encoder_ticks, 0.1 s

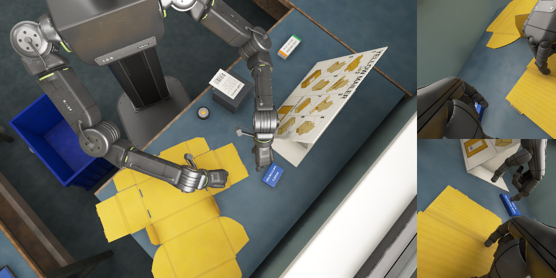R joints 58 -1 -66 50 71 -54 -35, 567 115 15, 0 0 -100, 28 96 0, 32, tips 12 9 104, 13 70 105, 5 36 62, -8 34 56, -18 33 50. L joints 34 43 -34 93 46 -68 15, 574 266 57, -7 -1 -100, -97 22 6, 33, tips 12 -7 105, 13 -70 105, 5 -37 63, -8 -34 55, -18 -33 50. Torso joints 725. Base. Camera 674 27 1045, -24 11 -96, 41 91 1
2706,2032,1292,2622,2851,1432,1654,32,12,9,104,13,70,105,5,36,62,-8,34,56,-18,33,50,2438,2538,1665,3101,2572,1278,2216,33,12,-7,105,13,-70,105,5,-37,63,-8,-34,55,-18,-33,50,725,0,0,2048

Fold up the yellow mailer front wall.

2694,2075,1292,2682,2850,1420,1665,36,15,6,105,13,71,105,5,36,62,-8,34,55,-17,33,50,2423,2531,1660,3124,2511,1274,2279,33,13,-8,105,12,-70,105,5,-37,62,-9,-34,55,-17,-33,50,724,0,0,2048
